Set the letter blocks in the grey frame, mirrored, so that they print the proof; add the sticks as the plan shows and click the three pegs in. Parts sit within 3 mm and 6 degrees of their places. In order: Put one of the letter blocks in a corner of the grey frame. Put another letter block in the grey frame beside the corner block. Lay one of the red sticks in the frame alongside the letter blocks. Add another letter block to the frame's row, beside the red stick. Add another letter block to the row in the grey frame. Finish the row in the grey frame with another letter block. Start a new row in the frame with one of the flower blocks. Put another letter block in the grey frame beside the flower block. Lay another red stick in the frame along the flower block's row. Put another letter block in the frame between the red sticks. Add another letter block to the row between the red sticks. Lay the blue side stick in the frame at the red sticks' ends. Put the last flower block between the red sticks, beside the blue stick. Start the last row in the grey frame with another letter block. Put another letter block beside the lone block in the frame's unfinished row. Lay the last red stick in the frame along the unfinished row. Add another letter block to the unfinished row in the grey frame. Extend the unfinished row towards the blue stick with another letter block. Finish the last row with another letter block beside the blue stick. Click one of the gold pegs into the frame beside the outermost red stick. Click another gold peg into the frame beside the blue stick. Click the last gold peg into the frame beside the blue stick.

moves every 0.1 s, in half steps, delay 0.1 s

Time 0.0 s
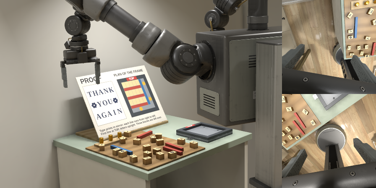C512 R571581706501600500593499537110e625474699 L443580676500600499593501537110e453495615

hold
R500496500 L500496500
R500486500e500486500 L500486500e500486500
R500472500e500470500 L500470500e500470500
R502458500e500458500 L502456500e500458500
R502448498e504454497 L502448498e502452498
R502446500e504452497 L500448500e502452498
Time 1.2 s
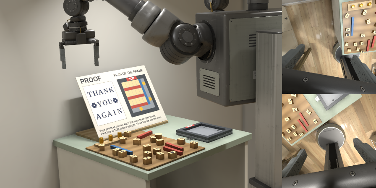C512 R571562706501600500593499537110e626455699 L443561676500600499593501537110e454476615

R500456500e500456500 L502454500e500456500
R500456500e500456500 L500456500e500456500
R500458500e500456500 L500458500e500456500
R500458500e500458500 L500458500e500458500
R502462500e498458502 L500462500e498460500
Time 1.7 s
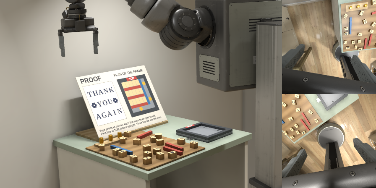C512 R571552706501600500593499537110e626444699 L443550676500600499593501537110e454465615

R502470500e493462505 L500472500e494466501
L502486498
L500496500
hold
hold
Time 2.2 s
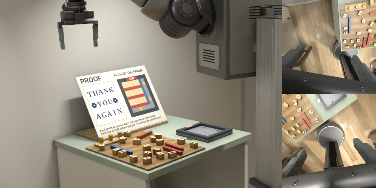C512 R571547706501600500593499537110e625439699 L443545676500600499593501537110e453461615

R500498500
hold
B500500502
B500500508
B501500518
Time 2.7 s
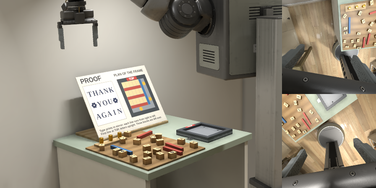C512 R571547706501600500593499538110e625439700 L442545675500600499593501537110e453461614

B502500529
L499500496 B502500540
R496498498 B503500549
B503500556
L499500496 B504500563
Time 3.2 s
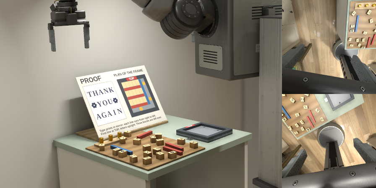C512 R558547703501600500587499550110e610439704 L435545655500600499587501550110e454461593

B504500569
R500500500 B504500575
B504500578
B505500581
B505500582
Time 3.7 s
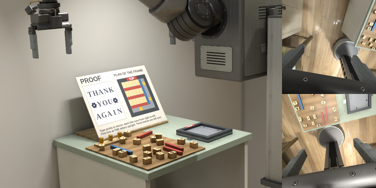C512 R534547692501600500570499571110e583439707 L428545612500600499570501571110e464461557

B504500581
B504500579
B505500576
B505500572
B504500565
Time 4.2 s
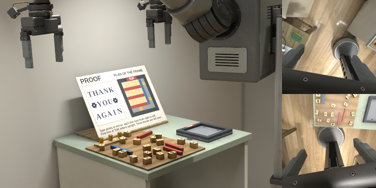C512 R512547673501600501547499588110e555439702 L434545566500600499547500588110e484461524

B503500559
B503500549
L502498502 B502500541
B502500531
R501500504 B501500522
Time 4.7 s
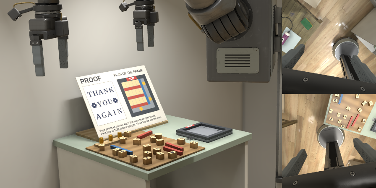C512 R501547657500600501529499596110e540439695 L445545537500600500529500596110e500461507

R501500504 L499498506 B501500511
R501500504
hold
hold
hold
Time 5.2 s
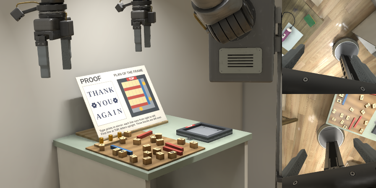C512 R500547655500600501526499597110e538439694 L447545534500600499526501596110e502461506

hold
R502502500500502500460
R507518511500510500460e485512520
R515536526500520500460e473524539
R523560543500532500460e464536548
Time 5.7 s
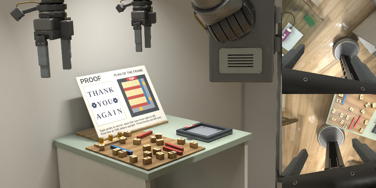C512 R501549656500600501530499595090e535441698 L447545534500600499526501596110e502461506

R529576554500542500460e454550563
R535588561500548500468e449560564
R536594565500552500500e444576575
R538598567500554500500e446588578
R540598568500554500500e449604586
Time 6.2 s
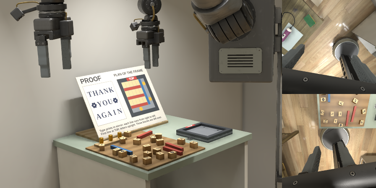C512 R509570671500600501564499577038e523458715 L447545534500600499526501596110e502461506

R540598568500554500500e457616587
R538598567500554500500e467618583
R538598567500554500500e481622582
R538598567500554500500e498634591
R540598568500554500500e520646599
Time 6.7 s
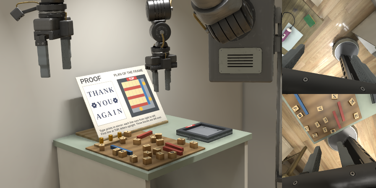C512 R518595688501600500592499539038e516489737 L447545534500600499526501596110e502460506

R538598567502554500500e535642591
R537598569502554502500e557636588
R538598567502554502500e576630584 Le500504502
R538596567500554502500e593614578
R538596567500554500500e597596563
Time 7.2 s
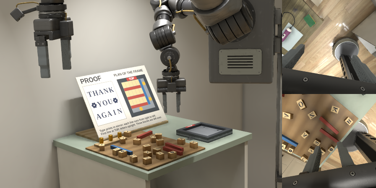C512 R527620705500600500600500492038e531523760 L447545534500600499526501596110e502461506

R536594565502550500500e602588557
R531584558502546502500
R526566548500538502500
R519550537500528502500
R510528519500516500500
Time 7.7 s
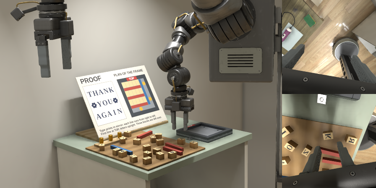C512 R535640719500600500589500454038e552538770 L447545534500600499526501596110e502461506

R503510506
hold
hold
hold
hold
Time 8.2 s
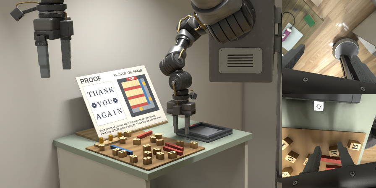C512 R536643721500600500587500450038e553539770 L447545534500600499526501596110e502461506

R496500485500504500500
R492498469500508500500
R487498460500510500500
R489498462500508500500
R493500477500506500500
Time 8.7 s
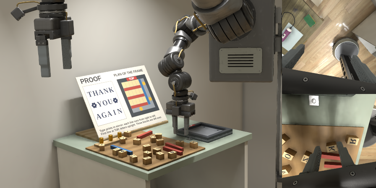C512 R534643715500600500584500446038e546541766 L447545534500600499526501596110e502461506

hold
R500500500
hold
hold
R500518500
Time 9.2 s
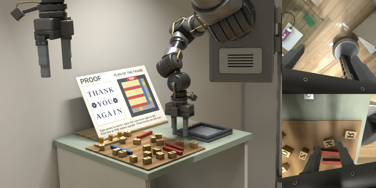C512 R534643713500600500583500444038e545541765 L447545534500600499526501596110e502461506

R500534500
R500538500
R500528502
R500518502
R502510500
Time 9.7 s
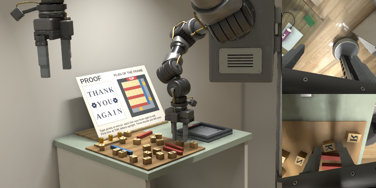C512 R534649713500600500583500444038e546546764 L447545534500600499526501596110e502461506

hold
hold
R500500500500500500462
hold
hold
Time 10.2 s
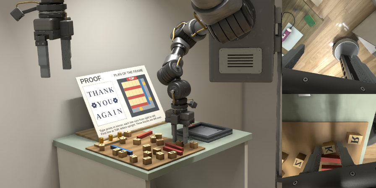C512 R534650713500600500583500444038e546546764 L447545534500600499526501596110e502461506

hold
hold
hold
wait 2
R500466500
R501436504e496456512
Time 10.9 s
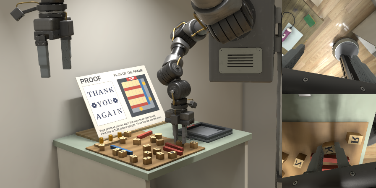C512 R534650713500600500583500444027e546545765 L447545534500600499526501596110e502461506

R505434521500502500500e515446524
R513454544500506500500e544454532
R519476573500512500500e579462542
R524492598500514500500
R528500614500516500500
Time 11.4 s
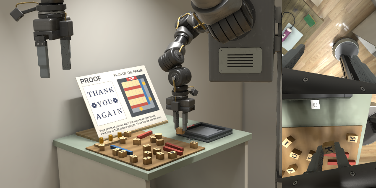C512 R536638724500600500580500440027e559534773 L447545534500600499526500596110e502461506

R531502623500518500500
R529506619500518500500
R526510608502516500500
R521516585502512500500
R514520564502510500500
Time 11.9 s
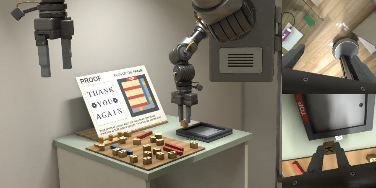C512 R543639752500600500570500429027e583529779 L447545534500600499526501596110e502461506

R507516537
hold
hold
hold
hold
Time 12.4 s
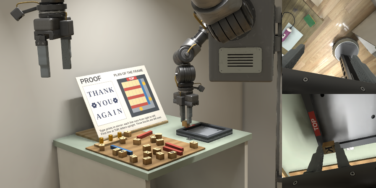C512 R545642759500600500568500427027e585530779 L447545534500600499526501596110e502461506

hold
hold
R498500500
hold
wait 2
R502500498
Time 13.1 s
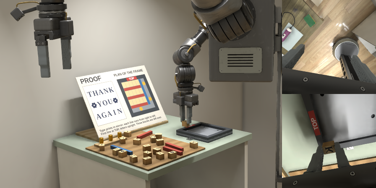C512 R544642759500600500568500427027e585530779 L447545534500600499526501596110e502461506

R504504499
R504508499
R502510500
R500510500
R500512500
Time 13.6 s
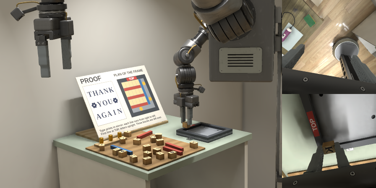C512 R545644758500600500568500427027e584531779 L447545534500600499526501596110e502461506

R500512500
R502512500
R500512500
R500512500
R500512500e490498501
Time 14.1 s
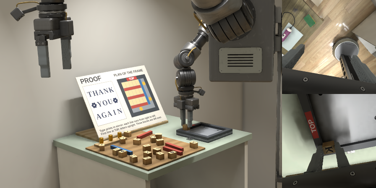C512 R545647758500600500568500427027e583532778 L447545534500600499526501596110e502461506

R500510500
R498508500
R498504500
R498502500
R498500500
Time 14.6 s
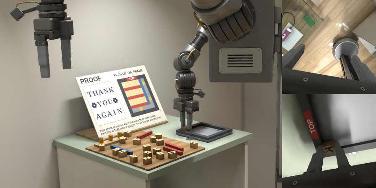C512 R544649758500600500568500427027e581532778 L447545534500600499526501596110e502461506

R498500500
hold
hold
R498500500500500500510
R498500500500500500504
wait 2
R502488500
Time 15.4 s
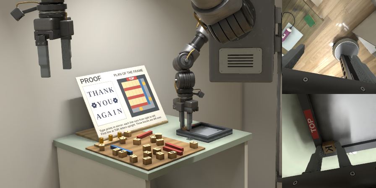C512 R544649758500600500568500427031e580532778 L447545534500600499526501596110e502461506

R502470500
R493456489500492502500
R478450471500476500500
R458462448500458500507
R441480428500440498500
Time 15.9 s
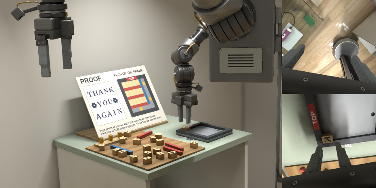C512 R540639753499600500578501438033e580529778 L448545534500600499526501596110e502461506

R427496412500426498500
R418500403500418500500
R420502401500418500500e372512459
R424506404500422500500e375510452
R434512417500432500500e388512445
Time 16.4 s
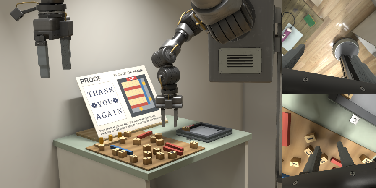C512 R521639730500600500600500501038e550533770 L447545534500600499526501596110e502461506

R450518435500446500500e419518453
R467518459500464500500
R486510482
hold
hold
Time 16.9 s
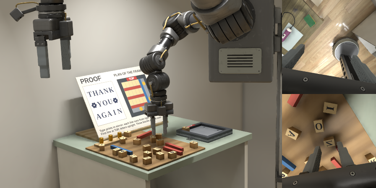C512 R514642720500600500596500528038e538535763 L447545534500600499526501596110e502461506

hold
R500518500500500500500
R498534500
R500538500
R500528502
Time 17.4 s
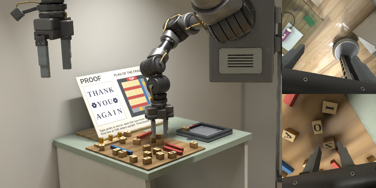C512 R513648720500600500596500528038e538539762 L447545534500600499526501596110e502461506

R502518502
R500508500
hold
hold
R500502500500500500462
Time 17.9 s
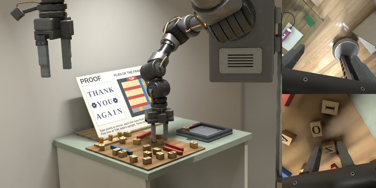C512 R513650720500600500596500528038e538540761 L447545534500600499526501596110e502461506

hold
hold
hold
hold
hold
R500466500
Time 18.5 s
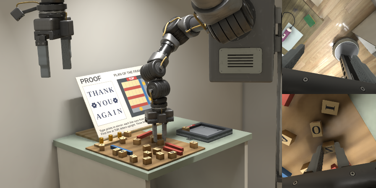C512 R514650720500600500596500528027e538541761 L447545534500600499526501596110e502461506

R504436502500502500500
R514430516500512500500
R530450530500524500500
R546474552500540500500
R558492570500552500500
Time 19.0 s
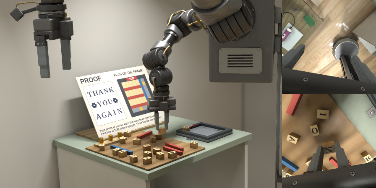C512 R518637726499600500599501513027e546532768 L447545534500600499526501596110e502461506

R570500582498562500500e601484543
R575500588498566500500e610484538
R575500588500568500500
R576500586500568500500
R572504584500564500500
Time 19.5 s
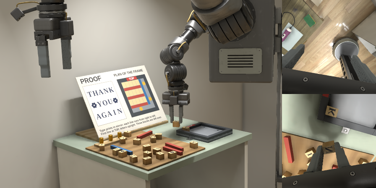C512 R536637747500600500590500457027e574529778 L447545534500600499526501596110e502461506

R566512579500560500500
R552520563500548500500
R540522548500536500500
R523514527502520500500
hold
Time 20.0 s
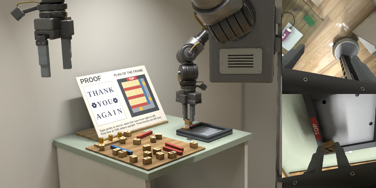C512 R549642762499600500568500427027e590528779 L447545534500600499526501596110e502461506

hold
hold
hold
R500502500
R500506500
R500508500
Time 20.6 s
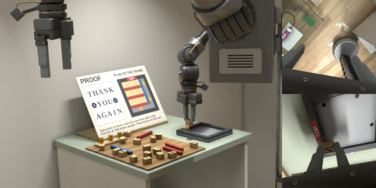C512 R549642762499600500568501427027e590529779 L447545534500600499526501596110e502461506

R500510500
R500510500
R500512500
R500512500
R500512500
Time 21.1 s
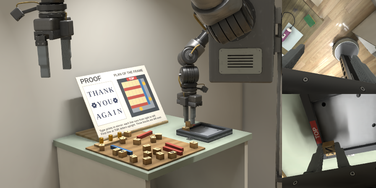C512 R549644762499600500568501427027e588530779 L447545534500600499526501596110e502461506

R500512498
R500512498
R502512500
R502512502
R500510500
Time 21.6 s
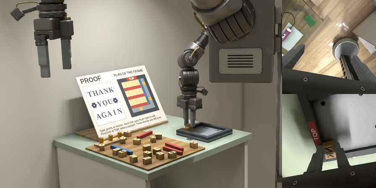C512 R549648762499600500568501427027e587531779 L447545534500600499526501596110e502461506

R498506500
R496504499
R496502499
R496500499
hold
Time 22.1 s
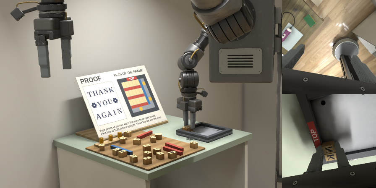C512 R548649762499600500568501427027e586532779 L447545534500600499526501596110e502461506

hold
hold
R500500500498500498510
R500500500498500498504
R500500500500500500500
hold
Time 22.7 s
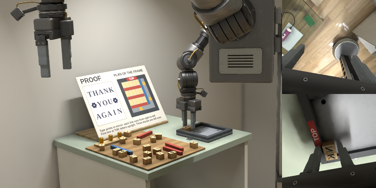C512 R548649762500600500568500427034e585532778 L447545534500600499526501596110e502461506

hold
hold
R500488500
R500470500
R488456496
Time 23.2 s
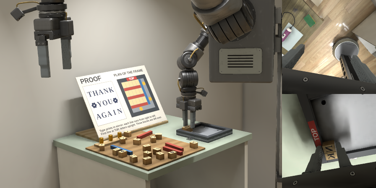C512 R548646762500600500568500427031e587531779 L447545534500600499526501596110e502461506

R472450494500498500500
R447460489500494500493
R425480486500492500500
R405496484500490500500
R395500485500490498500
